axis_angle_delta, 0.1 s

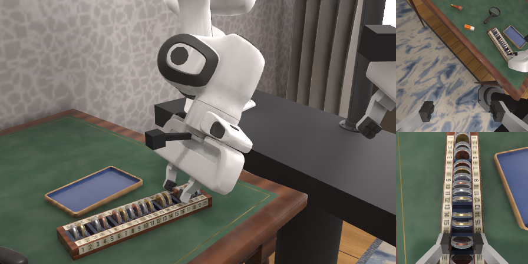R 474 51 39, 55 -3 -84, -5 -100 0, 31. L 486 424 253, 44 -39 -81, -52 -84 13, 80. Camera 882 616 435, -58 -72 -38, -78 63 0

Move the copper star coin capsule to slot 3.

right position: 0.0 0.0 0.9; gripper: 2.5
left position: 0.0 0.0 0.0
